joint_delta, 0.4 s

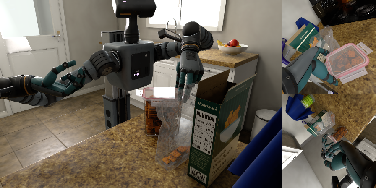R joints 142 129 -101 94 154 -91 111, 262 -403 247, 35 66 66, 51 45 -73, 15, tips 15 32 124, 23 62 125, 6 62 125, -10 40 66, -22 39 59. L joints 106 10 -80 83 91 -66 36, 442 -138 152, -9 -14 -99, -71 71 -3, 96, tips 13 12 123, 23 -103 125, 6 -103 126, -11 -43 56, -22 -42 51. Torso joints 666. Camera 796 -656 391, -67 64 -37, 69 72 0

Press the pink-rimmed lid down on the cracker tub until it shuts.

R500500500500500500500501t500500500i500500500m500500500r500500499l500500500 L512495512485512485492499t501500500i500499500m500498500r500501502l500501502
